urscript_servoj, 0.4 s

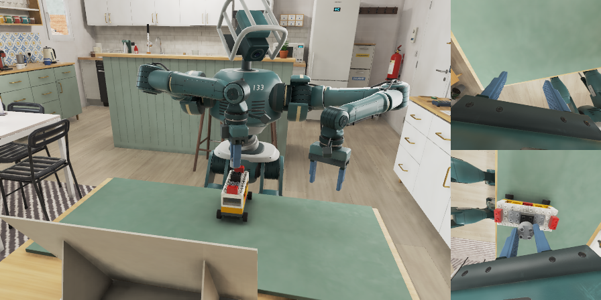R joints 108 9 -97 90 -72 87 -34, 419 32 181, 0 0 -100, 92 39 0, 30. L joints 121 73 -123 124 -84 83 23, 359 311 108, -1 1 -100, -44 -90 0, 75. Torso joints 351. Base. Camera 1256 174 546, -91 -19 -36, -21 98 1
servoj([1.8930, 0.1608, -1.6913, 1.5694, -1.2490, 1.5099, -0.5887]) # right
rq_move(185) # right
servoj([2.1108, 1.2659, -2.1416, 2.1695, -1.4716, 1.4524, 0.4010]) # left
rq_move(81) # left
set_torso([0.351])
set_base([0.000, 0.000, 0.0000])

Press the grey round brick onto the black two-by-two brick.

servoj([1.8634, 0.1522, -1.7105, 1.5747, -1.2812, 1.4749, -0.5816]) # right
rq_move(210) # right
set_base([0.000, 0.000, 0.0003])
